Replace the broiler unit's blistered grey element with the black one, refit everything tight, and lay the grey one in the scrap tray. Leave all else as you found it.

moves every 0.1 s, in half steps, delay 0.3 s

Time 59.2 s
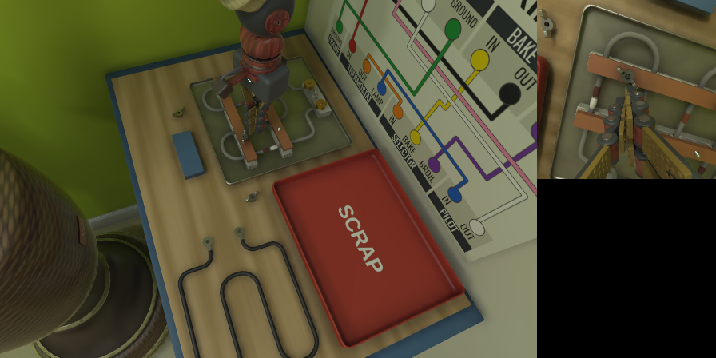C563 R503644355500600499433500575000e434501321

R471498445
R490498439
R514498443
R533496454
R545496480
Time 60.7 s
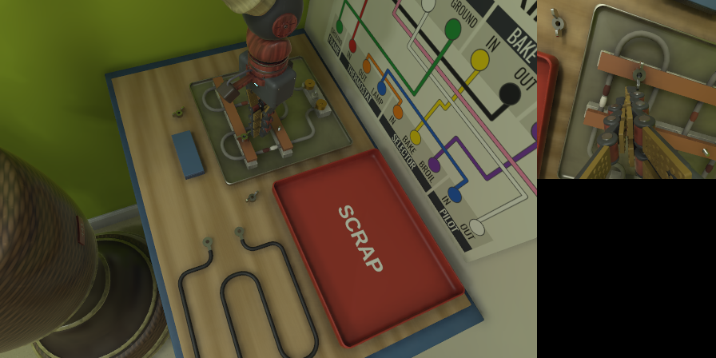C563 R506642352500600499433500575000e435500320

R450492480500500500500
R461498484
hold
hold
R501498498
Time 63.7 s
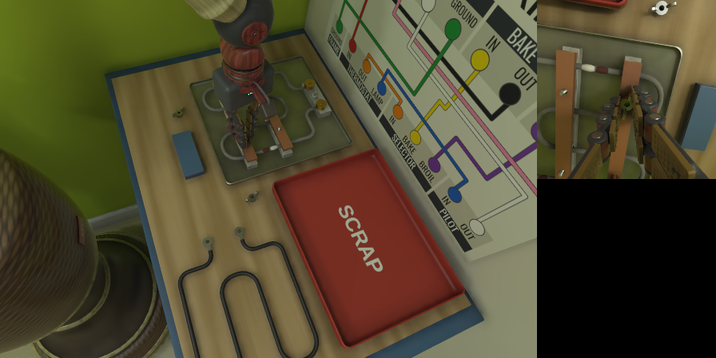C563 R497644349500600500428500430013e431498318

R497496497500438500500
R497494497500476500500
R497492497
Re516498508
hold
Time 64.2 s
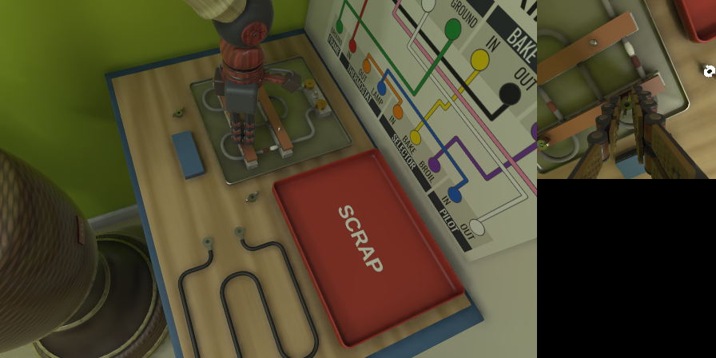C563 R497644349500600500496500400013e431498318

hold
R499488497
R498476495500506500500
R488468485500530500500
R480470472500558500500
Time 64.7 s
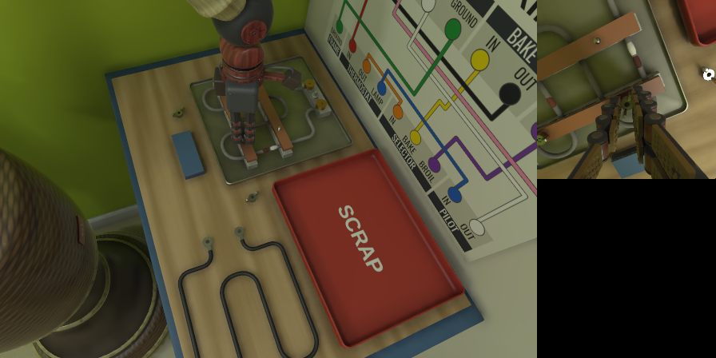C563 R497643349500600500498500400013e431497318

R475482462500578500500
R471492456500588500500
R469498455500592500500
R469500455500594500500
R469500455499594502500
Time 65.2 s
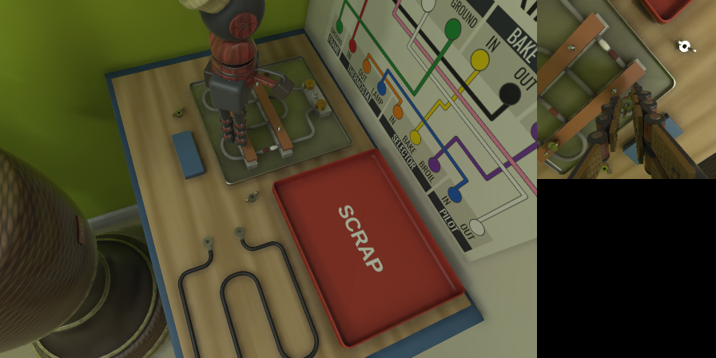C563 R493638344500600500461500408013e426493314

R469502455499594502500
R469508455500594500500
R469512455500592500500
R470518460500586500500
R475524463500578500500
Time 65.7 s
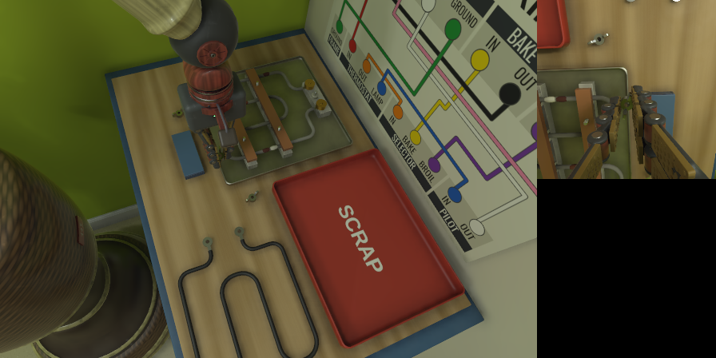C563 R485639332500600500404500471013e421489309

R480536472500558500500e524514498
R487542483500536500500e533520503
R494538492500516500500e533522508
R498532495e527522507
R497520497e520516505
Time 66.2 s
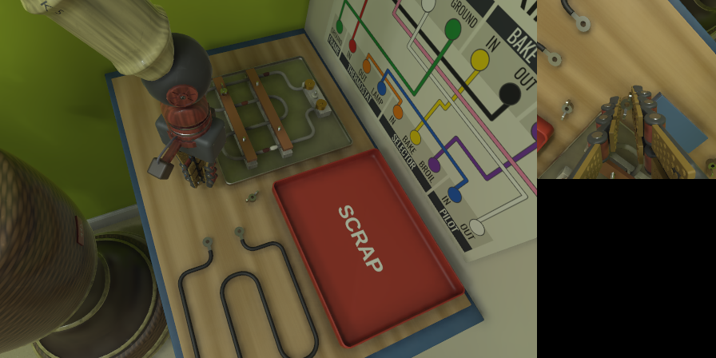C563 R478645322500600500410500543013e421490305

R496512499500500500519e515512505
R498506499e513508505
R499504497e510508501
Re506506500
hold
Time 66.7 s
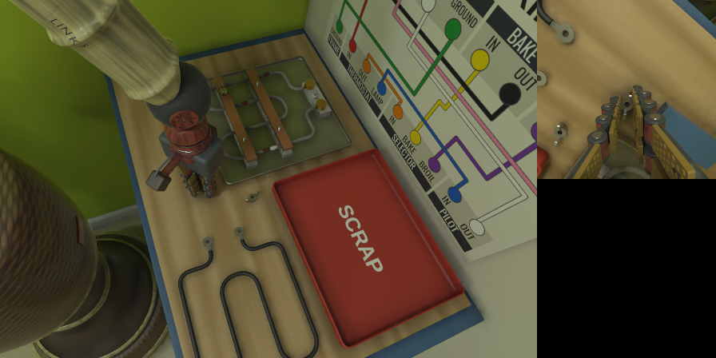C563 R478654321500600500413500550013e426494307

hold
hold
hold
hold
R498476499
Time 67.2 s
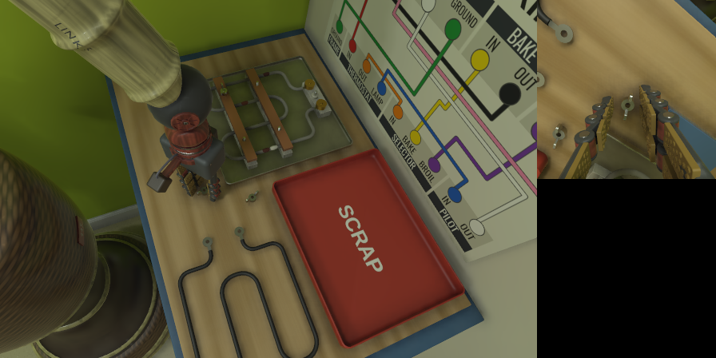C563 R478654321500600500413500550032e427495307

R497452501500506500500
R500438511501530498500
R503438527500558500500
R506448555502578501500
R509462582502588501500
R512476593502592501500
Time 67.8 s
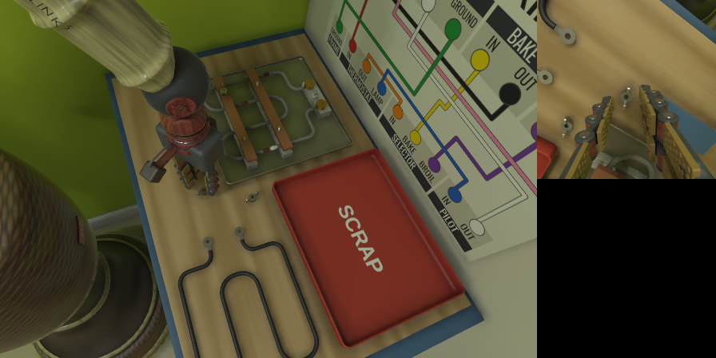C563 R478647322500600500418500558032e421490306

R510486597502594501500
R508494596502594501500
R508496596502594501500
R511498595502594501500
R511498595503592499500
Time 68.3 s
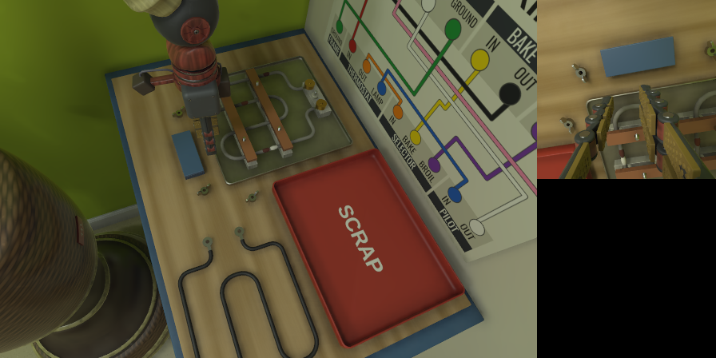C563 R481638344500600499485501599032e418489314

R510498591503588499500
R507496583504580499500
R505500559504558499500
R503502535503534499500
R502502513502516501500
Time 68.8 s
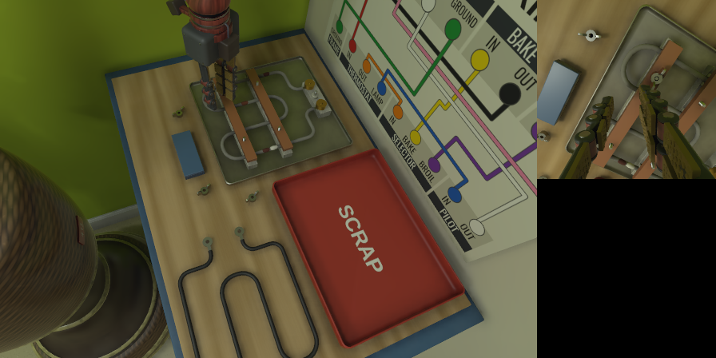C563 R484638372500600499571501571032e423495329

R501498503
hold
hold
hold
R497508497
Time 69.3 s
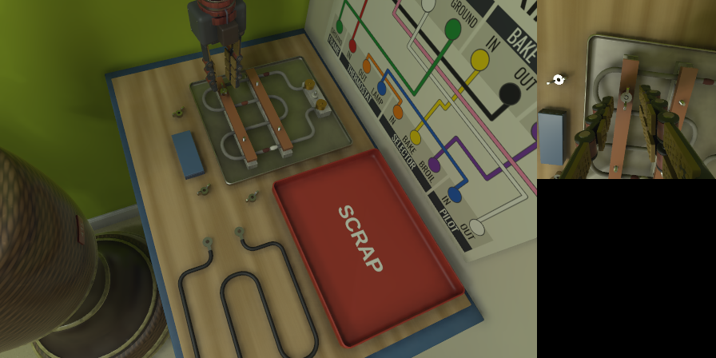C563 R485639380500600499585501552032e424497332

R498520495
R498524495
R499520497501502498475
R499514497
R499506497
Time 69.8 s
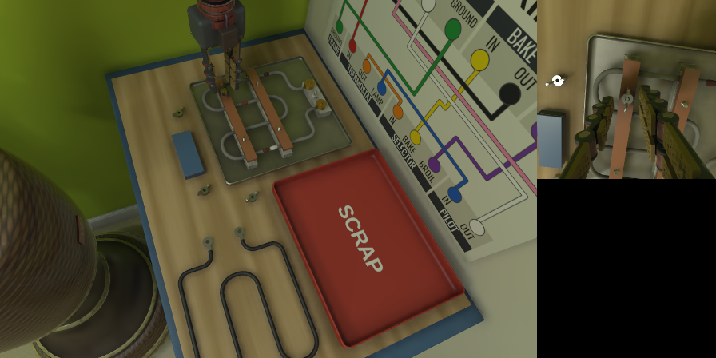C563 R484641379500600500585501553032e425498333

R499500497
R499498497500492500500
R499496497500450500500
R499496497500408500500
R499496497500388500500
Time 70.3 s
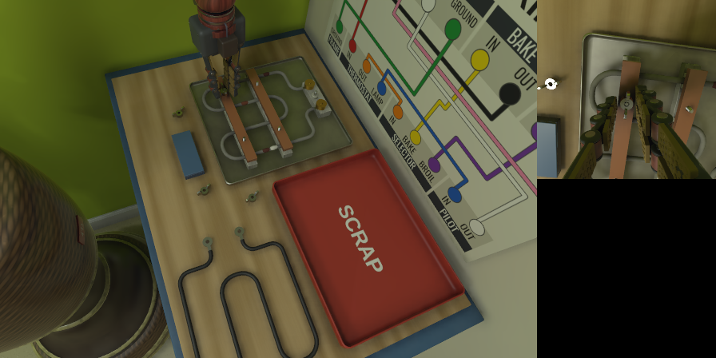C563 R485645379500600500585500552020e426500334

R499496497500384500500
R499496497500382500500
R499496497500382500500
R499496497500384500500
R499496497500392500500
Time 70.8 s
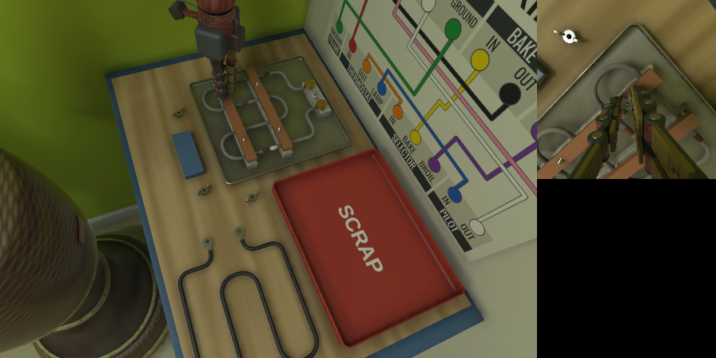C563 R485645379500600500524500597013e427500334

R497496497500432500500
R497496497500474500500
hold
hold
R497496497500500500510
